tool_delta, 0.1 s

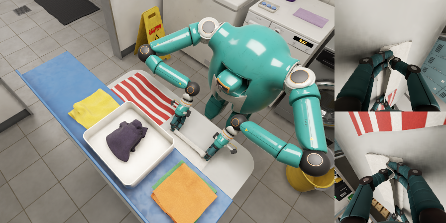R 57 965 528, -35 79 -51, 61 61 52, 0, tips 0 -1 145, 12 4 147, -12 6 147. L 212 964 376, -50 78 -37, -49 -61 -62, 0, tips 0 0 144, 12 -2 146, -12 -5 148. Base. Camera 1809, 2 83 55, 100 -2 0

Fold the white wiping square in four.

R500499500500500500500t500530479i500473484m500473485 L501500500499500500500t500472480i500522486m500528483 B500500500
